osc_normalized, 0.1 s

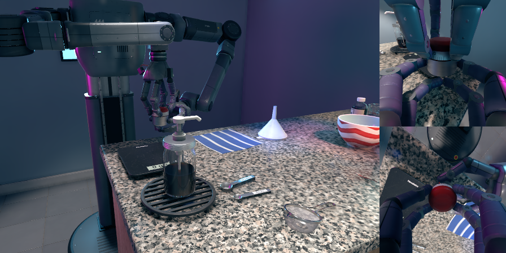R 383 109 126, 0 0 -100, -58 81 0, 39, tips 23 -29 174, 22 29 175, -22 29 175, -22 -30 175. L 375 115 69, 64 -75 -16, -76 -65 0, 55, tips 22 35 176, 22 -39 176, -22 -8 169, -22 8 169. Camera 1281 -185 352, -87 40 -29, 42 91 0

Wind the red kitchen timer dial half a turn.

[0.000, 0.000, 0.000, 0.000, 0.000, 0.000, 0.69, 0.000, 0.000, 0.000, 0.000, 0.000, 0.000, 0.000, 0.000, 0.000, 0.000, 0.000, 0.000, 0.000, 0.000, 0.000, 0.000, 0.000, 0.000, 0.43, 0.001, 0.020, 0.000, 0.000, -0.032, 0.000, 0.000, -0.013, 0.000, 0.000, 0.013, 0.000]
